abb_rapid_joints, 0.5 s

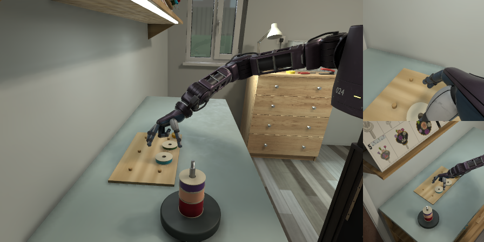R joints 73 37 -92 83 -128 32 -97, 620 -65 73, 6 55 -84, 99 -12 0, 81, tips 13 -10 103, 19 88 105, 5 89 105, -9 34 55, -18 33 50. Torso joints 732. Base. Camera 592 550 397, -4 -93 -37, -100 3 2
MoveAbsJ [72.9,37.3,-92.1,83.4,-128.4,32.4,-97.5], vmax, fine, tool0;
g_MoveTo 80.6;
Set_thumb [12.8,-9.6,103.5];
Set_index [19.5,87.7,104.8];
Set_middle [5.4,88.8,105.3];
Set_ring [-8.5,33.9,55.4];
Set_little [-17.6,33.0,49.6];
Set_torso [732.2];
Set_base [0.0,0.0,0.0];

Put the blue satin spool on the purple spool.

MoveAbsJ [70.7,36.8,-91.6,81.7,-131.5,31.8,-95.6], vmax, fine, tool0;
Set_thumb [12.8,-9.7,103.4];
Set_index [19.2,87.6,104.7];
Set_middle [5.4,88.6,105.3];
Set_ring [-8.6,33.9,54.8];
Set_little [-17.7,33.0,49.5];
Set_base [-0.2,0.2,0.0];
